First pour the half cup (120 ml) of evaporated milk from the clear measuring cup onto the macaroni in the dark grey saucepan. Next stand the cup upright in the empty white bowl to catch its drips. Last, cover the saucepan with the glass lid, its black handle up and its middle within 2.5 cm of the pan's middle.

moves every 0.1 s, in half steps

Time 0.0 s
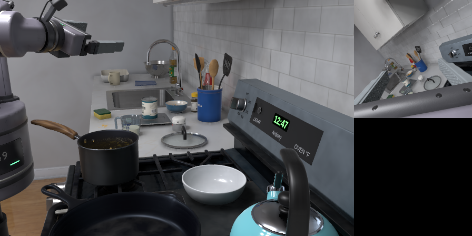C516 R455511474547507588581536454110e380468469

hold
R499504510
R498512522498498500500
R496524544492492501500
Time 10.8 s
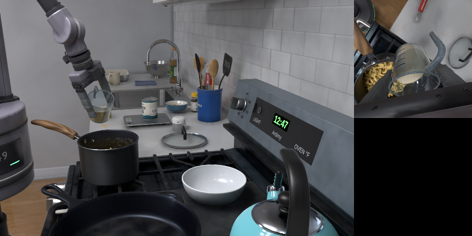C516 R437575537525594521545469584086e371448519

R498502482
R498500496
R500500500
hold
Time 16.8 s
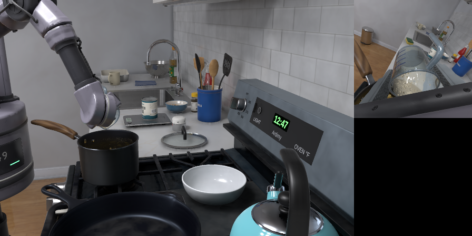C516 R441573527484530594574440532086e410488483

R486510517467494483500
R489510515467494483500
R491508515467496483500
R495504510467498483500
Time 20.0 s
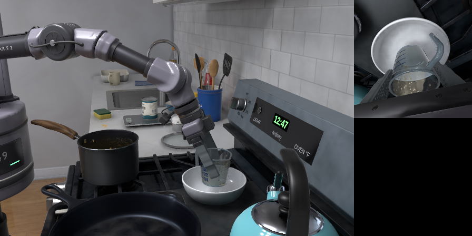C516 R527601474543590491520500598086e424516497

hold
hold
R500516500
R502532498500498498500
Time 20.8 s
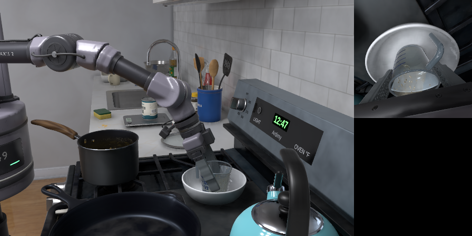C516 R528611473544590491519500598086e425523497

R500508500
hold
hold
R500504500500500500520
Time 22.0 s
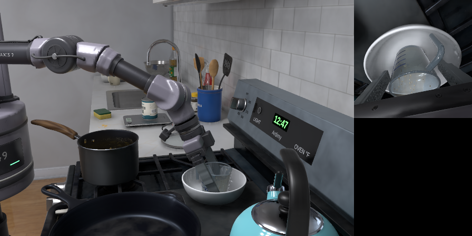C516 R528612473544589491519500598106e425524497

hold
hold
hold
hold
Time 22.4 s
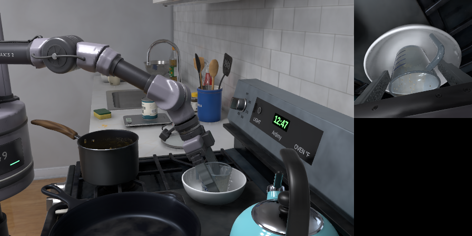C516 R528612473544589491519500598106e425524497

R496492502
R490482503
R482464504
R473444506
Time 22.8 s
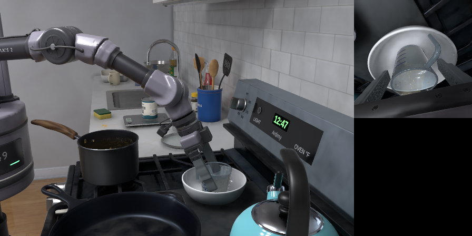C516 R526607474544589491520500598106e424516497

R463426507
R457416512
R454426538506506505500
R458444566513512509500
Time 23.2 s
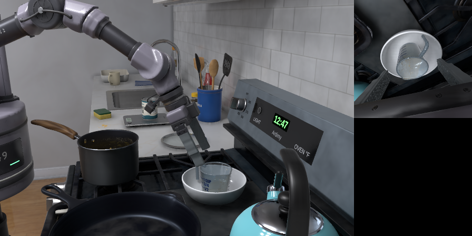C516 R517591478544589492521498598106e418493499

R466462583519518512500
R472478590523522512500
R476488592525524512500
R479496597527524514500
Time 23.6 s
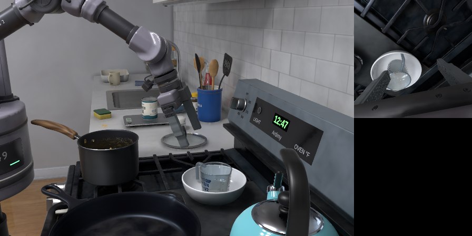C516 R511585495538593499535487593106e415485507

R483500599527524514500
R483504599527524512460
R485506599527524510460
R487508599525524512460
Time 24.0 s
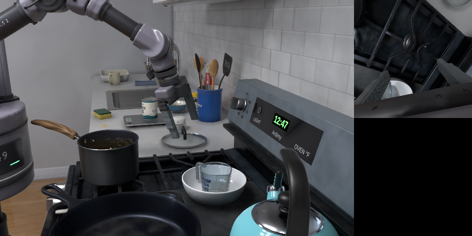C516 R507585519530595512555473579105e415485514

R487512597525524512500
R489514597527524510460
R491516598527524510471
R493518598527524512500
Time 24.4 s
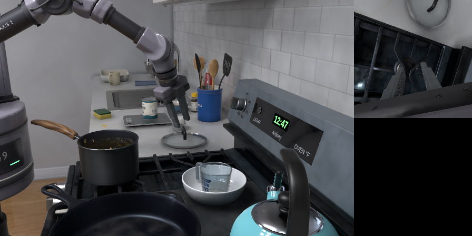C516 R504588540525594525571465561036e417487520

R493520598527524512500
R495520598527524510500
R495522598527524510500
R497524596527524510500
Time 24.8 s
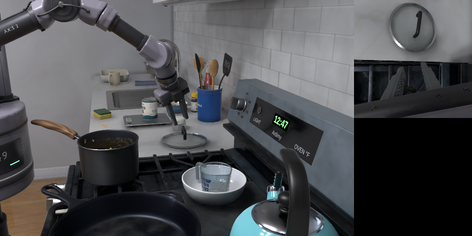C516 R503592562523590538584462539036e419492527

R499530594527524510500
R499530594527524510500
R502532591525522508500
R504534585521520508500
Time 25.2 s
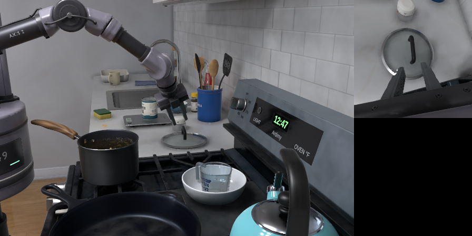C516 R503599582523583550592465516036e421500534

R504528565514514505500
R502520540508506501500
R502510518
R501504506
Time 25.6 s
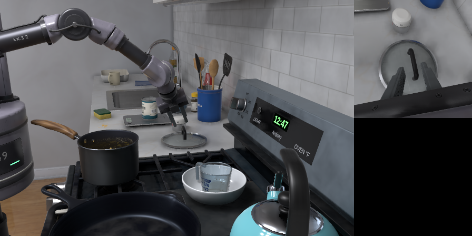C516 R503603592525581553594466508036e422506538

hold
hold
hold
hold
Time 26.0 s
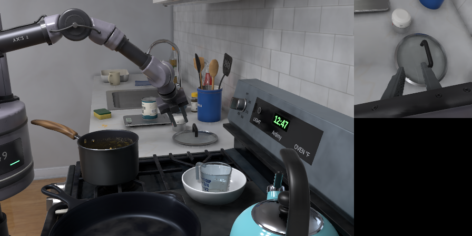C516 R504604592525580554594466508036e422506538

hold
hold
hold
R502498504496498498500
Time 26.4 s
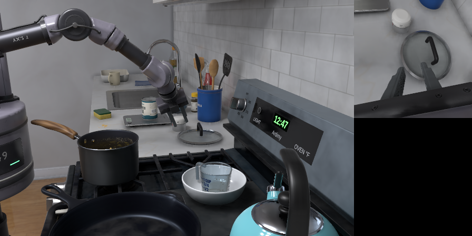C516 R504603592525580554594466508036e422506538

R503496508493494493500
R503496508487488489500
R503496508481484484500
R503496508477482484500
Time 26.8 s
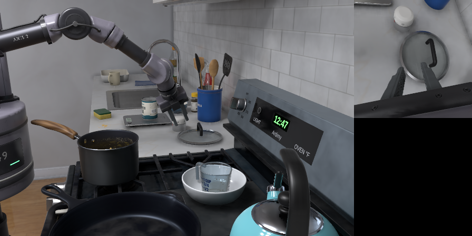C516 R504603594527583548589459519036e420505541

R503498508476480482500
R503498508478480482500
R503498508478482482540
R503500508476482482540
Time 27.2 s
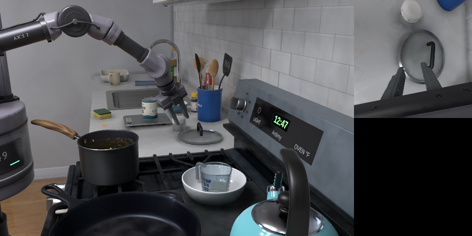C516 R505602596533587538579453540036e418503546

R503500510476482482540
R505498511478482482540
R505498509478480482540
R505500509478480480540
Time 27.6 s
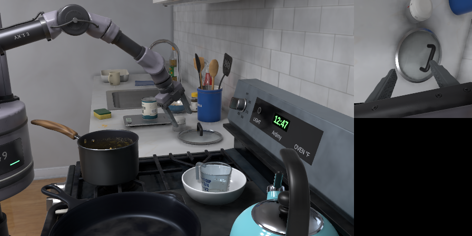C516 R506602598540587527564452560076e416502551

R505500511478482480534
R505500509476482482500
R503502508476480482500
R505502509478482482500
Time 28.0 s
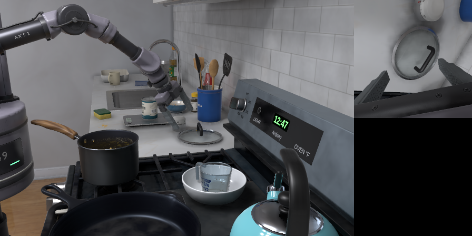C516 R507602600549585519547456577110e414502555

R505502511478482482500
R505502511478482480500
R507502511478480480500
R507504509476480482500
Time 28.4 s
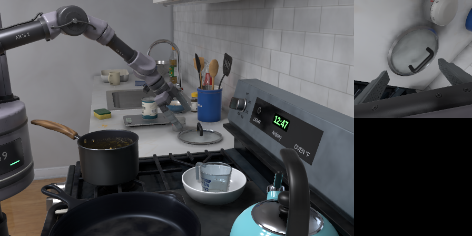C516 R508603602559580513529465589110e412503560

R507504509476482482500
R507506511478482480500
R509506511478480480500
R509504511478480480500
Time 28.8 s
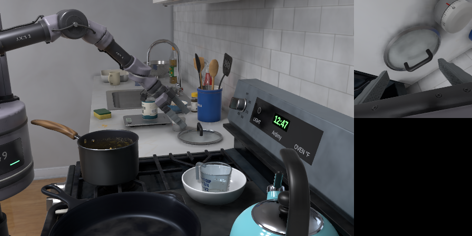C516 R510604604568573508511479597110e410507563

R509506511478482480500
R509508509478482482500
R511510509480482482500
R509510509485486487500
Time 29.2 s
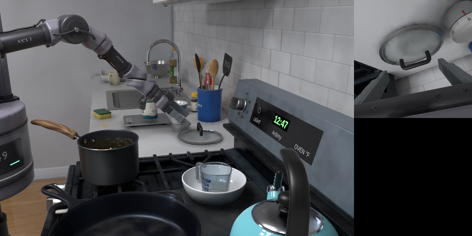C516 R512606606576564507495495600110e410511566

R507508509491492491500
R504506504
hold
hold
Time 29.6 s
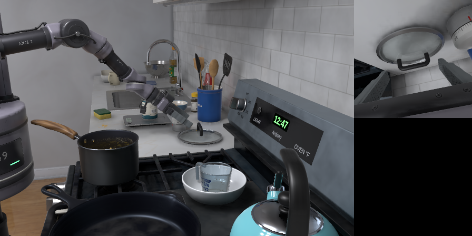C516 R513607608578562507491500600110e410514567

R512506503
R526514506
R536524505498500500500
R542528506
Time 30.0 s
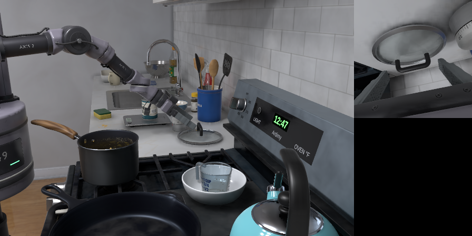C516 R518610608578562507491500600110e411521567

R540528506
R534526505
R526520502
R518512502
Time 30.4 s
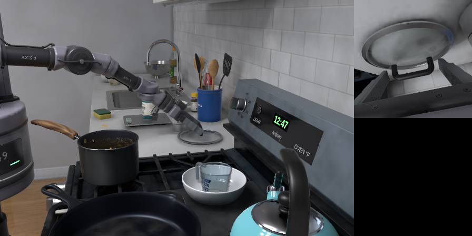C516 R525616609578562506491501600110e412538565

hold
hold
hold
R502502500
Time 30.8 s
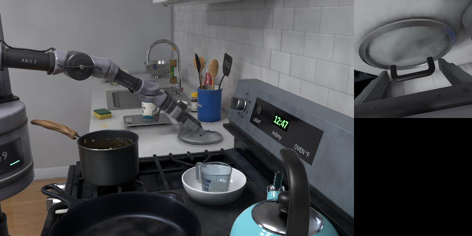C516 R526616609579562507491501600110e412541564

hold
hold
R498500502502500500460
R498500500500500500460
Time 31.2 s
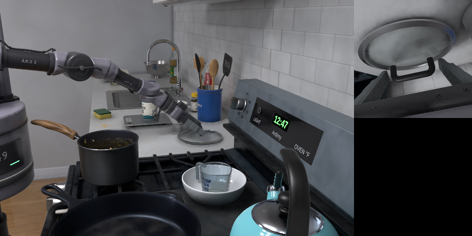C516 R526616609579562507491500600110e412542564

R500500500500500500460
R500500500500500500460
R500500500500500500490
R500500500500500500490
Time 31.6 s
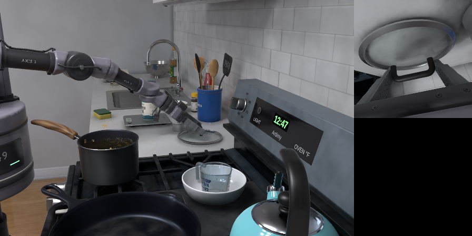C516 R526616609579561507491500600092e412541564

R500500500500500500490
hold
hold
hold
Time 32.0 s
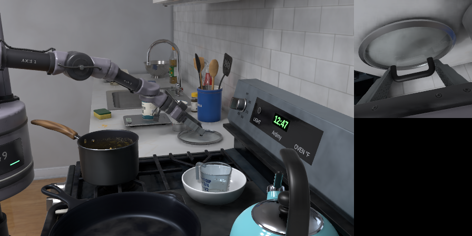C516 R526616609579561507491500600092e412541564

hold
hold
R502490500
R502478498
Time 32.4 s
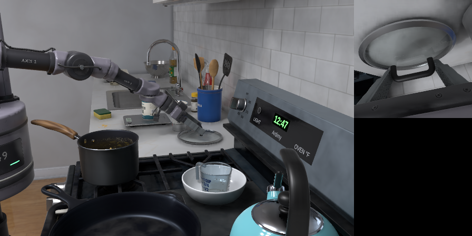C516 R526616609578562507491500600092e412541564

R501456494
R497434488500502500500
R490420477500506500500
R483414464500510500500
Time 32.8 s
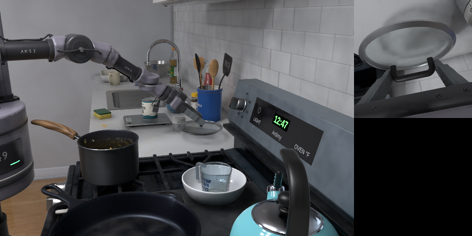C516 R526603606579561506493500600092e413523564

R472414449500516500500
R462422434500522500500
R453434425500526500500
R445444421498528502500
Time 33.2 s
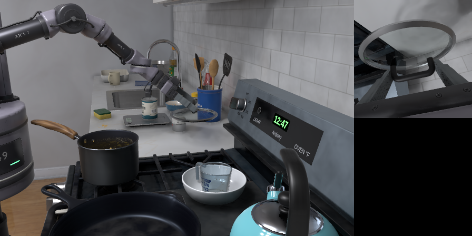C516 R518587593579561495507499600092e409499561

R439454416498528502500
R436464414500528500500
R434470414498530500500
R432474413498530500500
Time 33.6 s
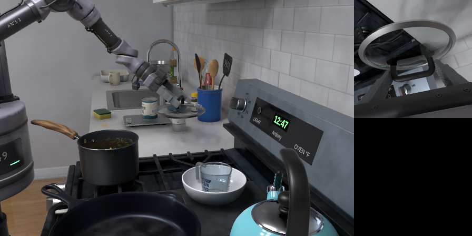C516 R503578574576561478527500596092e402483557

R429480415500528500500
R430484413500528500500
R428486411498530502500
R428488413498530502500
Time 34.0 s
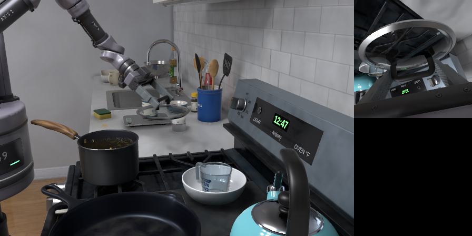C516 R488574556570562463546500589092e396472552

R427492415498530500500
R426496413498530500500
R424498413500530500500
R423498415500528500500
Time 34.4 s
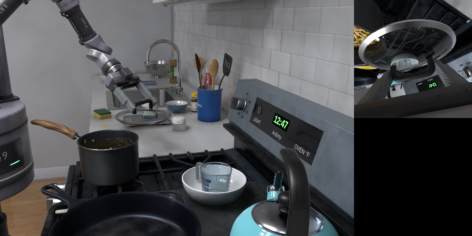C516 R471573537561562450564500577092e391466548

R425500415498526500500
R425504417498524502500
R431506423500516502500
R438506432500508500500
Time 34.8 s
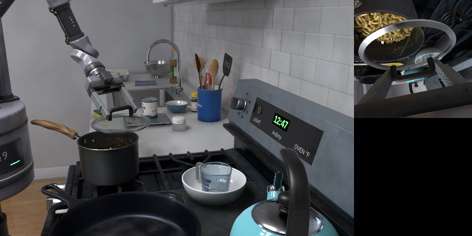C516 R455574519552562441575500566092e388461542

R454504450498506500500
R473504469
R489502487
hold
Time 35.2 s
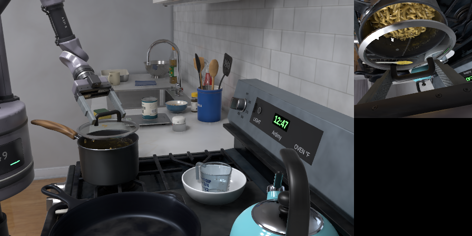C516 R448575511551561439577500564092e387459540

R498498500
hold
R500500502
R500512502
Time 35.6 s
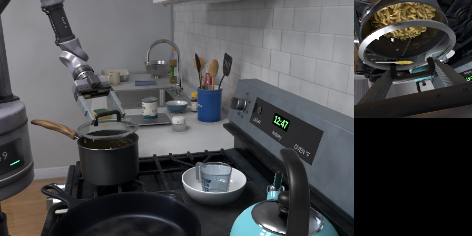C516 R448575511550561439577500564092e387459540

R498526502
R498532500
R498532500
R498526500
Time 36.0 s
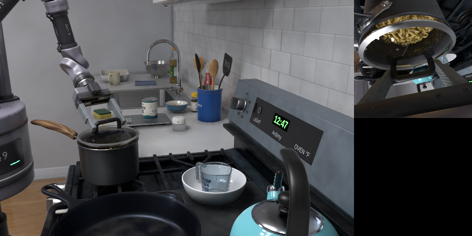C516 R448582511550561439577500564092e392464543

R498516500
R498506500
hold
hold
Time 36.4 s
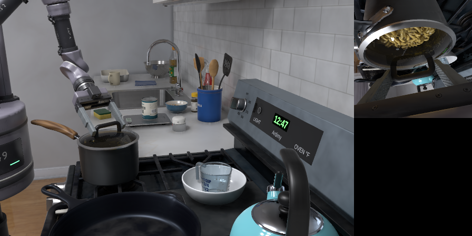C516 R448584511551561439577500564092e394466543

hold
R500502500500500500518
hold
hold
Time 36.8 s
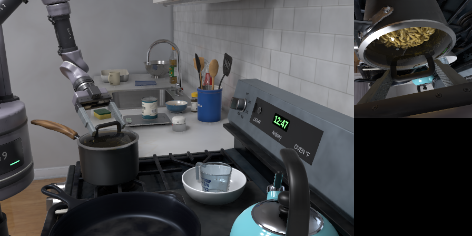C516 R448584511551561439577500564092e394466543

hold
hold
hold
R495490508
